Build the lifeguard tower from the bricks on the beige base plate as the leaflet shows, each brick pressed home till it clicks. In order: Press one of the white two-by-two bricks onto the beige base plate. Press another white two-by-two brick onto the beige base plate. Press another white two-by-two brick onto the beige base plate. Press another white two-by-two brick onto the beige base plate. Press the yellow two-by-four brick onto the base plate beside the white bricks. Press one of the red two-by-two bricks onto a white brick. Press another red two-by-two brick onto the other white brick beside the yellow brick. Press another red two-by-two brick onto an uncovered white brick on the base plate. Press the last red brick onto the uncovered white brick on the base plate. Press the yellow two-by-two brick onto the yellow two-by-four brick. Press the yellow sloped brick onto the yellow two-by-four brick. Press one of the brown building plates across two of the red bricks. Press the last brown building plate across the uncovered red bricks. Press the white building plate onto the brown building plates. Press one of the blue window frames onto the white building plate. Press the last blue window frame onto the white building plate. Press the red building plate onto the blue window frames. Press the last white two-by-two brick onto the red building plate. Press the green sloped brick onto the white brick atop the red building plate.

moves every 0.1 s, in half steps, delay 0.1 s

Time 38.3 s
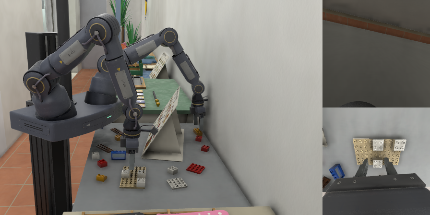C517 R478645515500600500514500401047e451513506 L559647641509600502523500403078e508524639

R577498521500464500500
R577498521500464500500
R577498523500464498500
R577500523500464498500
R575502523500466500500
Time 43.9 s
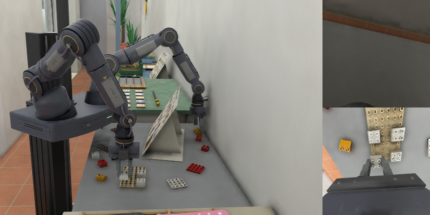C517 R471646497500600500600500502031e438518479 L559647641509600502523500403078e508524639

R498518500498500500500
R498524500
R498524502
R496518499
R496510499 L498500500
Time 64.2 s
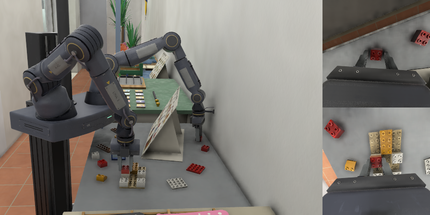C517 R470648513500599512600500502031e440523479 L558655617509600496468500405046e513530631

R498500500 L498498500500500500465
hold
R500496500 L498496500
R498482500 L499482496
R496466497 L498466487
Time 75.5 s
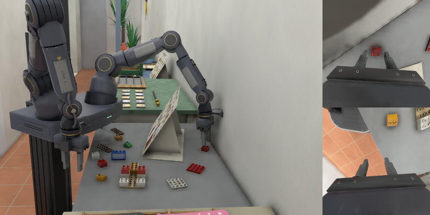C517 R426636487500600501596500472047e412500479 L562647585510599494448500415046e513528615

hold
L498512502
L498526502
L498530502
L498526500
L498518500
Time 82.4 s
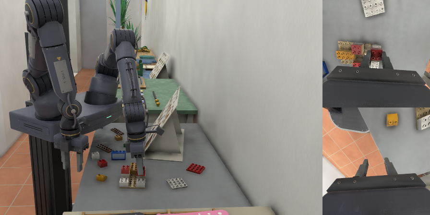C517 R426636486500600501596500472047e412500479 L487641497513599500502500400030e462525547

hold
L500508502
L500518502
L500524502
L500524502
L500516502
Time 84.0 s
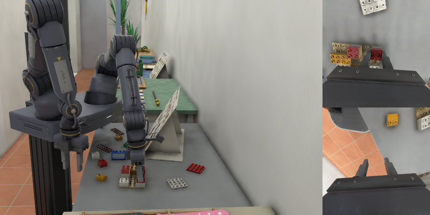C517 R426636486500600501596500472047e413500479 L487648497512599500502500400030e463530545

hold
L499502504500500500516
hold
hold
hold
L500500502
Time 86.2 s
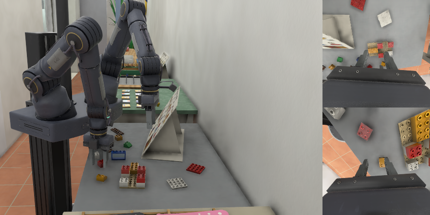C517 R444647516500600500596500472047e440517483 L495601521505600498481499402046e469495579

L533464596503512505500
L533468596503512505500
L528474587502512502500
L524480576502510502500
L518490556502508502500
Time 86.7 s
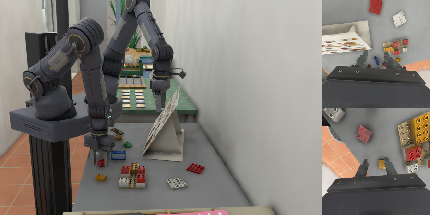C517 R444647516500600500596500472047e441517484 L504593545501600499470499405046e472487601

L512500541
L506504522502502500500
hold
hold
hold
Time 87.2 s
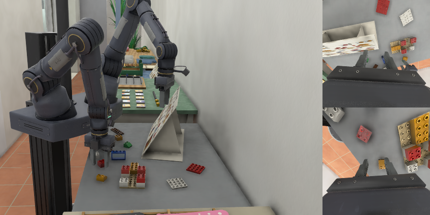C517 R444647516500600500596500472047e440517483 L507592555500600500466500406046e472486607

R498500502
hold
L498498500
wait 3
B499499502
B498497509
B495494519
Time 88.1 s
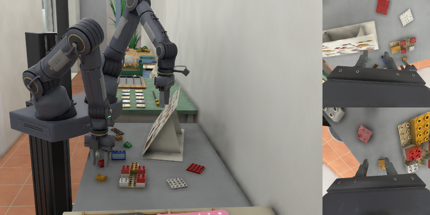C517 R444647517500600500596500472047e441518483 L507592554500600500466500406046e472486607

B493490529
B490486539
B488483547
B487480555
B485477563
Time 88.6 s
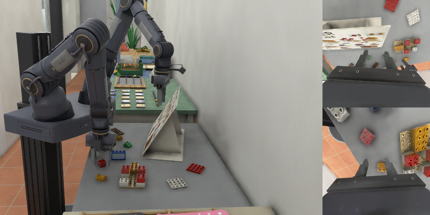C517 R445647519500600500599500484047e445517486 L503592565500600500478500402046e462486613

B484475569
B483474573
B482472578
B481470581
B481471581
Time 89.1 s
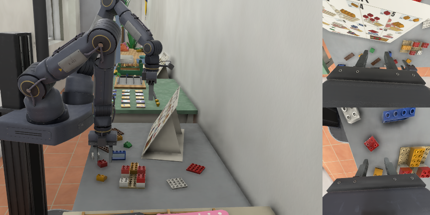C517 R446647525500600500599500510047e455518493 L490592584500600500504500400046e438486620

B481471581
B482472578
B482473575
B483474571
B484476567
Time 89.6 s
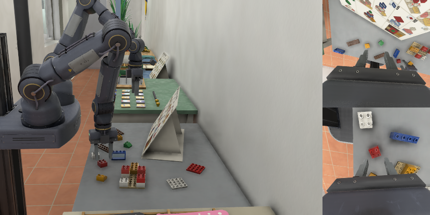C517 R445647532500600500592500539047e463518504 L470592601500600500533500406046e409487620

B486478560
B488482551
B490485542
B492488533
B494492523
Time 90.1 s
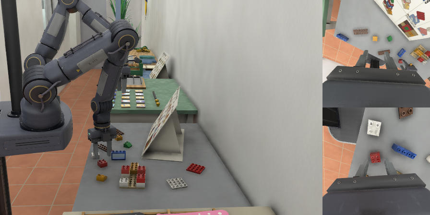C517 R443647536500600500582500558047e466518513 L453592609500600500552500415046e390487615

B497496512
hold
hold
hold
hold
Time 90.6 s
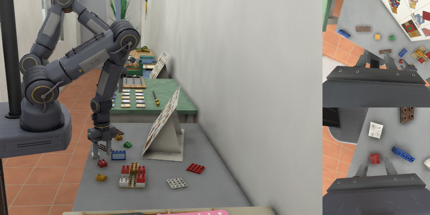C517 R442647537500600500579500561047e467518515 L449592610500600500556500417046e386487613

R497508493500502500500
R498516487
R500522490500502500500
R499522496
R498522500
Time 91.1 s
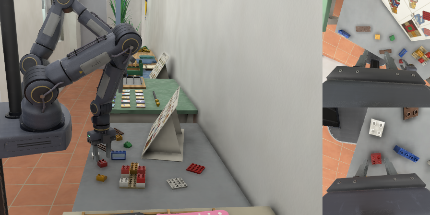C517 R442650536500600500580500560047e470521514 L449592610500600500556500417046e386486613

R500520500
R500514500
R498508500
hold
R498500500
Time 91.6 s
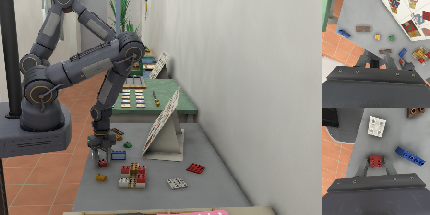C517 R442655536500600500580500560047e473527514 L449592610500600500556500417046e386486613

R498500500500500500460
R498500500500500500460
R498498500500500500460
hold
R498498500500500498460
R498500500500500498469
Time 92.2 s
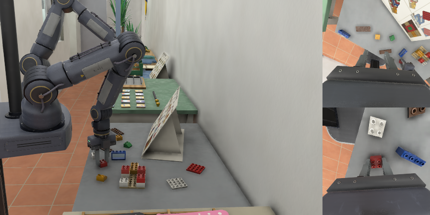C517 R442655536500600500580500560031e473527514 L449592610500600500556500417046e386486613

R498498500 L498502498
R498482498500502500500 L501512496
R501464496500504500500 L502526492
R507446487500514500500 L500548492
R518436471500522500500 L499568496
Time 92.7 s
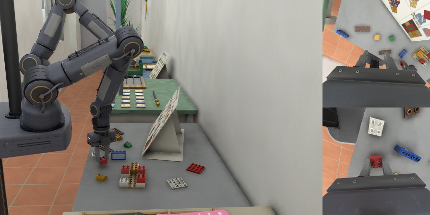C517 R443650535501600500582500558031e471523513 L450596609500600500556500417046e388487613

R532442449500528500500 L498584498
R546458431500532502500 L498592498
R556474419500534500500 L500596498
R559486416500532500500 L500596500
R557496415500532500500 L498594500500502498500
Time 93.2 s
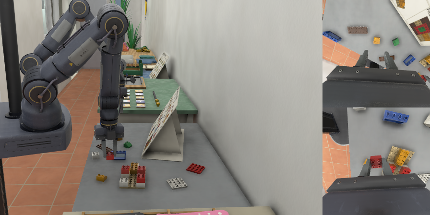C517 R454638519500600500594500533031e460505497 L450620609499600500556500417046e403496613

R559500416500532500500 L498594500
R551504424500528500500 L498584500
R543508435498524500500 L498572500
R529510457498518500500 L498554500
R517510475500512498500 L498536502
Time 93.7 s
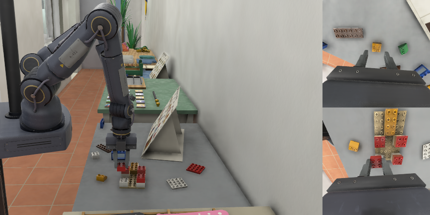C517 R468639499500600500600500507031e457506478 L450643609500600500555500417046e419511612

R509508487500506498500 L498518502
R503504494
hold
R498500500
R498500500500502500500
hold
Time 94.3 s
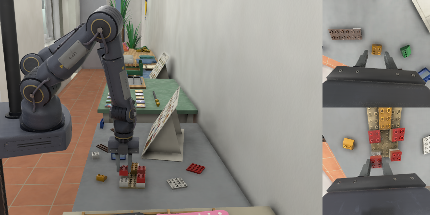C517 R470641496501600500600499503031e458507476 L450647609500600500555500417046e422515611

R498498502500500500500
hold
hold
hold
hold
hold
L498498502
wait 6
R498508502500502500500
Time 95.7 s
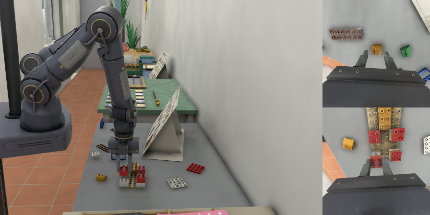C517 R471641496500600500600500503031e458508476 L450647609500600500555500417046e422515612

R498518502
R498524502
R498522502
R498516502
R500510500 L498502500
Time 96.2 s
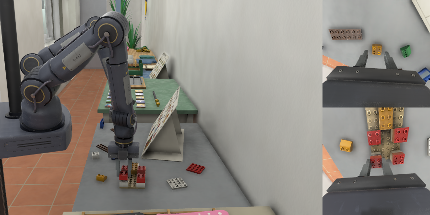C517 R470646496500600500600500502031e462511480 L450647609500600500555500417046e422515612

R498510500 L498514500
R498510500 L500526500
R498512500 L500530500
R498516502 L500528500
R498514502 L500520500
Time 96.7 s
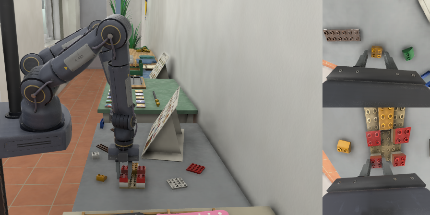C517 R471649496500600500600500502031e464513482 L450652609500600500555500417046e425519611

L500512500
R498508500 L500504500
R498502500
L498498500
hold
hold
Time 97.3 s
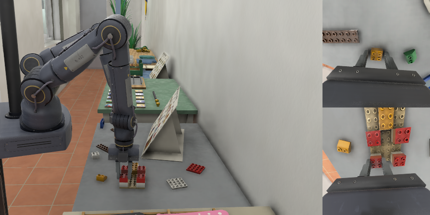C517 R471649496500600500600500502031e464513482 L450655609500600500555500417046e427521611

hold
R498502502500500500516 L498500500500500500460
L498500500500500500460
L498498500500500500460
L498498502500500500461
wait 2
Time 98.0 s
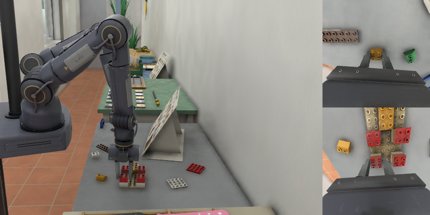C517 R471649497500600500600500502043e464513482 L450655609500600500555500417030e427521611

R498490500 L500490500
R496474499 L500474498500502500500
R495462493500504500500 L512462488500506500500
R496454481500512500500 L534458474500510500500
R493458462500520500500 L548464452500512500500
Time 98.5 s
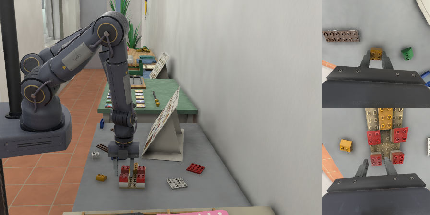C517 R470644496500600500600500501047e460510478 L451650608500600500554500416030e425518611

R491466443500526500500 L552472433500514500500
R490476435500528500500 L546480421500516500500
R491480439500526500500 L537484411498518500500
R491486449500522500500 L531486404498518500500
R493494464500516500500 L525488403500516498500
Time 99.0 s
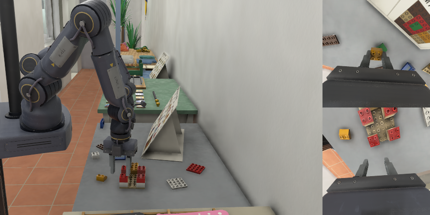C517 R469636482500600500598500478047e448503466 L464643590500600500541500409030e426517600

R496500479500510500500 L520490404500516498500
L518490404500516500500e509514451
L518492406498516500500
R496498501 L518492406498516500500
R496498501 L517492399500518500500
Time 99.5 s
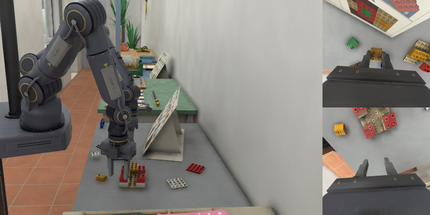C517 R468636477500600500595500470047e446503463 L470641563500600500527500404030e428519585

L515494401500516498500
L515494399498516498500
L517496403498516500500
L515498409500516500500
L512500417500514500500
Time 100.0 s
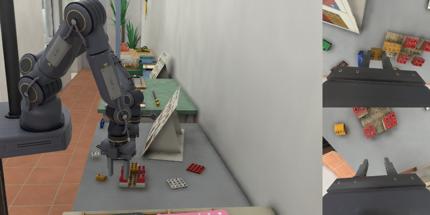C517 R468636477500600500595500470047e446503463 L475639536500600500512500401030e429526570

L508504436498512500500
L506508460498508500500
L502508478
L500504490500502498500
L499500496
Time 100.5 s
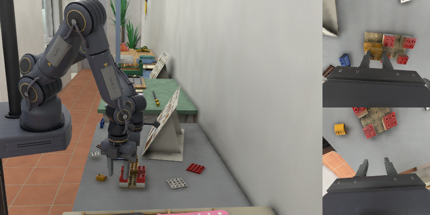C517 R468636477500600500596500470047e446502464 L478641521500600500503500400030e430535561

hold
hold
hold
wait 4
L498508502
L499516504
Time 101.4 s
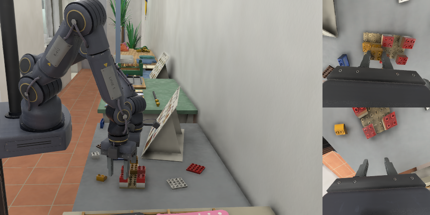C517 R468636477500600500595500470047e446503463 L478641520500600500502500400030e429535560

L499518504
L498516502
L498514500
L498510500
L498508500
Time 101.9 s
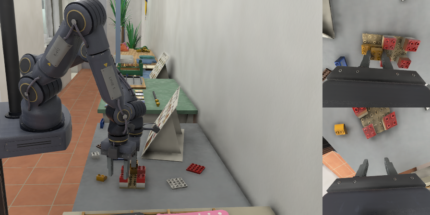C517 R468636477500600500595500470047e446503463 L478646520500600500502500400030e430538559

L498508500
L498510502
L498510502
L498514502
L498518502
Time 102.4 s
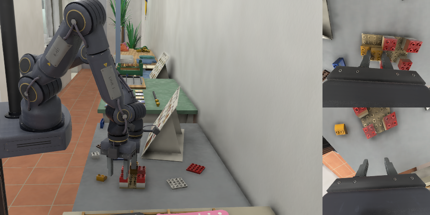C517 R468635477500600500595500470047e446502463 L478648520501600500502500400030e431540559

L498516502
hold
L496510501
L496506501
L496504501
